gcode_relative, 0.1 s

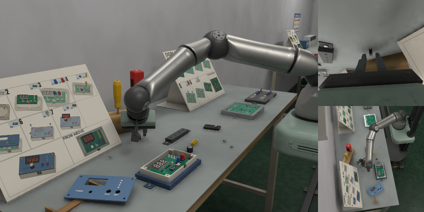R 546 386 26, 41 -55 -73, 80 60 0, 25. Base. Camera -91 1180 422, 55 -79 -28, -82 -57 0

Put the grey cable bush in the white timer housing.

G91 G1 X0.0 Y0.0 Z0.0 A0.0 B0.0 C0.0 S4.8
